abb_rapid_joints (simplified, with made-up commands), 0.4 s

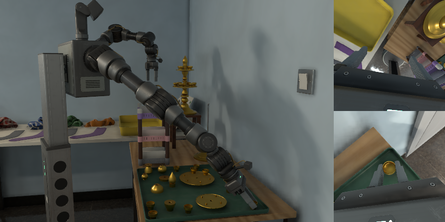R joints 35 58 -80 27 -10 0 120, 441 -849 26, 42 -49 -76, -76 -65 0, 30. L joints 124 22 -125 84 -72 33 148, 587 243 438, 0 0 -100, 0 -100 0, 110. Torso joints 845. Base. Camera -354 -1553 545, 50 85 -16, 86 -51 0
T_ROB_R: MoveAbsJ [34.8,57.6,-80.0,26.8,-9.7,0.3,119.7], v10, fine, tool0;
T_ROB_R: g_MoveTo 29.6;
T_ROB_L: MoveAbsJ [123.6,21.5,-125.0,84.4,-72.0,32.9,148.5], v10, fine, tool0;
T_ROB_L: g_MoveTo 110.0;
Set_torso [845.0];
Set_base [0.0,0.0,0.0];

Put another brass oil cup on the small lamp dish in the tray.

T_ROB_R: MoveAbsJ [35.0,65.5,-80.4,41.1,-10.6,-5.6,121.2], v150, fine, tool0;
T_ROB_R: g_MoveTo 0.5;
T_ROB_L: MoveAbsJ [123.6,21.7,-124.9,84.7,-72.0,32.8,148.6], v10, fine, tool0;
